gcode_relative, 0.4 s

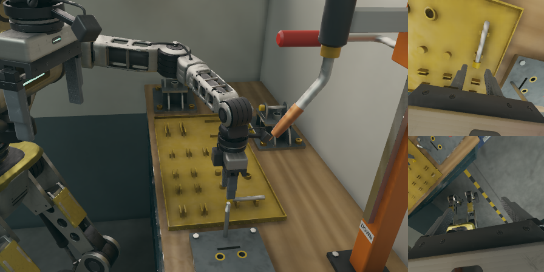R 349 -257 395, 0 0 -100, 0 -100 0, 110. L 554 84 63, 0 0 -100, 44 -90 0, 40. Base. Camera 683 -681 653, -22 84 -50, 96 27 4

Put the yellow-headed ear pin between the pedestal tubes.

T2 G91 G1 X-0.3 Y-0.3 Z-6.8
